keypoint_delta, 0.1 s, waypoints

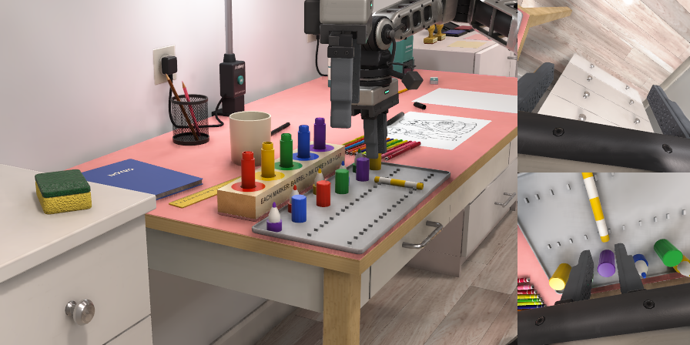R 208 394 1389, 7 100 -1, -54 2 -84, 27. L 93 190 855, 0 100 0, -19 0 -98, 110. Base. Camera 1212, 0 30 95, 100 1 0

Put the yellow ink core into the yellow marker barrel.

R490533506526497482528496480 L501499499 B500500500
